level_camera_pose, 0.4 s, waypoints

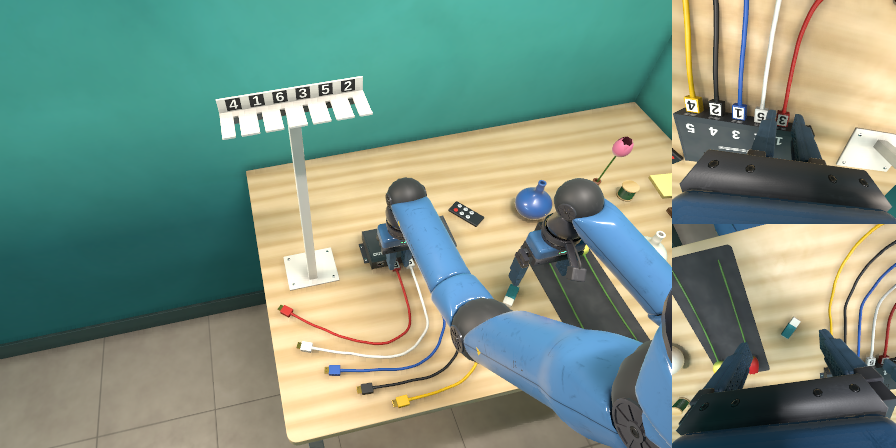R 389 857 535, 0 100 0, -98 0 -22, 94. L 116 946 627, 0 100 0, -98 0 -22, 24. Base. Camera 1739, -2 79 62, 100 3 0
R597714384500600500402500478094 L529736407500600500402500478024 B500500500

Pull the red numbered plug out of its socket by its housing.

L529744409500600500402500478024
